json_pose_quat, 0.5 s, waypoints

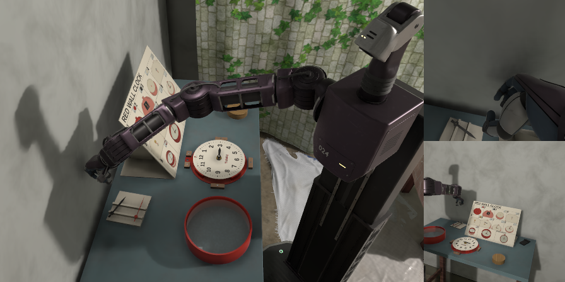R 617 -442 198, 0 1 -100, 45 -89 -1, 11, tips 14 23 91, 14 57 92, 6 36 62, -8 34 55, -18 33 50. Base. Camera 756 319 1092, -42 -56 -72, -81 59 1
{"arm": {"position": [0.617, -0.442, 0.198], "rotation": [0.006, -0.973, -0.231, 0.000], "gripper": 0.011, "thumb": [0.014, 0.023, 0.091], "index": [0.014, 0.057, 0.092], "middle": [0.006, 0.036, 0.062], "ring": [-0.008, 0.034, 0.055], "little": [-0.018, 0.033, 0.050]}, "base": [0.000, 0.000, 0.000]}

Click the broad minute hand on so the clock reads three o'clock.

{"arm": {"position": [0.617, -0.442, 0.074], "rotation": [0.006, -0.973, -0.232, -0.001], "gripper": 0.012, "middle": [0.006, 0.037, 0.062]}}
